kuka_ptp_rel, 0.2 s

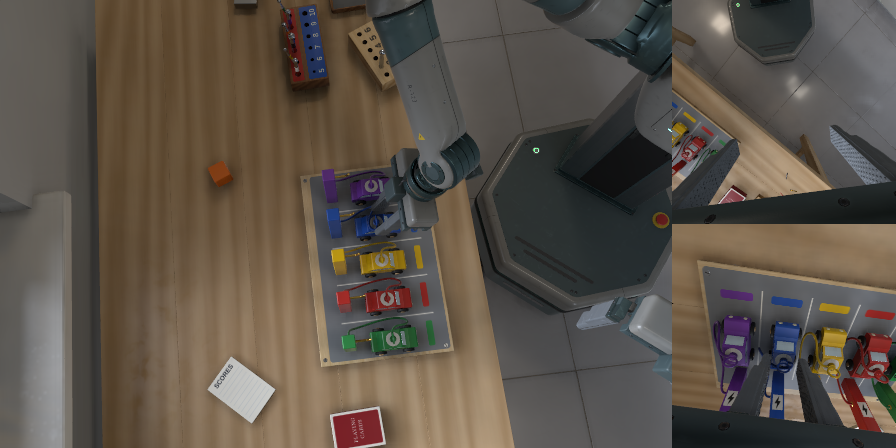R joints -35 132 16 134 74 -56 126, 497 -410 880, 27 -24 -93, 76 65 5, 36. L joints 116 16 -86 96 -64 98 -97, 523 -1 1106, 0 0 -100, 0 100 0, 128. Torso joints 602. Camera 750 -291 1925, -18 -17 -97, -55 84 -4

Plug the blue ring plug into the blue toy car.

R: PTP_REL {A1 3.64, A2 0.38, A3 0.06, A4 0.92, A5 3.72, A6 -0.85, A7 -1.91}
